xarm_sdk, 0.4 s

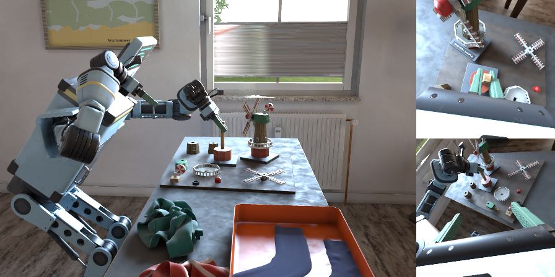R 374 -203 336, 52 57 -64, 60 -77 -20, 110. L 641 58 162, 61 -4 -79, -7 -100 0, 15. Base. Camera 730 -1661 573, -9 96 -26, 100 9 -1
right.set_servo_cartesian([374.0, -203.1, 335.6, -162.5, -48.2, 24.7])
right.set_gripper_position(850)
left.set_servo_cartesian([640.9, 57.6, 161.9, 180.0, -38.0, -3.7])
left.set_gripper_position(113)
base.move(0.0, 0.0, 0.0)

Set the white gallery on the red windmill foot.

right.set_servo_cartesian([376.7, -201.9, 331.6, -162.5, -48.2, 24.7])
left.set_servo_cartesian([637.0, 58.3, 165.7, 179.9, -37.5, -3.7])
left.set_gripper_position(246)
base.move(-0.2, -0.2, 0.0)
